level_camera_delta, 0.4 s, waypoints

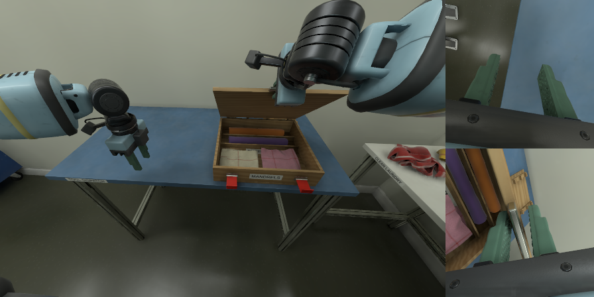R 149 152 407, 8 57 82, 4 -82 57, 21. L -262 350 331, 0 100 -1, 9 1 100, 44. Base. Head 5 42. Camera 449, 0 67 74, 100 0 0

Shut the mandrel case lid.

R499538465498499500499 L500500500 B500500500 E500500
